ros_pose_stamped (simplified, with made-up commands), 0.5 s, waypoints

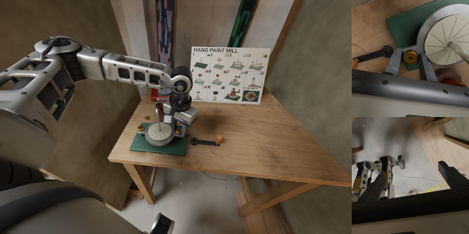R 269 -380 155, 0 0 -100, 0 -100 0, 110. L 399 152 64, 0 1 -100, 20 98 1, 35. Base. Head 25 42. Camera 116 35 413, 67 31 -67, 42 -91 0
right_pose: {position: {x: 0.2693, y: -0.3798, z: 0.1553}, orientation: {x: 1.000, y: 0.000, z: 0.000, w: 0.000}}
right_gripper: {position: 0.1100}
left_pose: {position: {x: 0.3987, y: 0.1516, z: 0.0638}, orientation: {x: 0.101, y: 0.995, z: 0.004, w: 0.002}}
left_gripper: {position: 0.0352}
base: {forward: 0.0000, left: 0.0000, turn_left: 0.000}
head: {pan: 0.435, tilt: 0.736}

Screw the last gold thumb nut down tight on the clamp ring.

right_pose: {position: {x: 0.2693, y: -0.3797, z: 0.1552}, orientation: {x: 1.000, y: 0.000, z: 0.000, w: 0.000}}
left_pose: {position: {x: 0.3985, y: 0.1516, z: 0.0629}, orientation: {x: -0.479, y: 0.878, z: 0.005, w: -0.001}}
head: {pan: 0.434, tilt: 0.736}
